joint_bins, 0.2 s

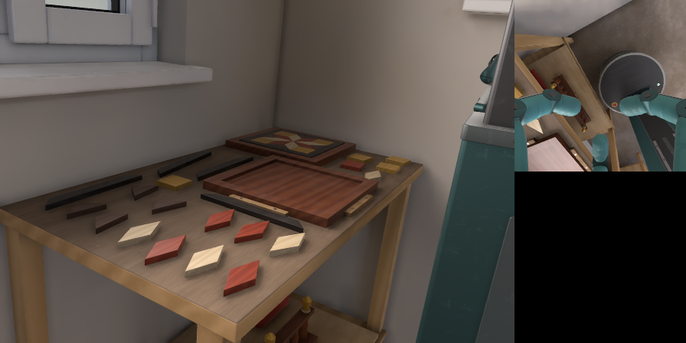R joints -15 -10 128 10 -80 165, 361 93 146, -1 0 -100, -86 -52 1, 48, tips 0 -32 137, 28 16 137, -28 16 137. Torso joints 812. Base. Camera -654 85 308, 84 45 -30, 49 -87 8

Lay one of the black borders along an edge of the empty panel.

130 132 122 130 128 127 84 128 128 128 128 128 128 128 128 128 128 128 128 141
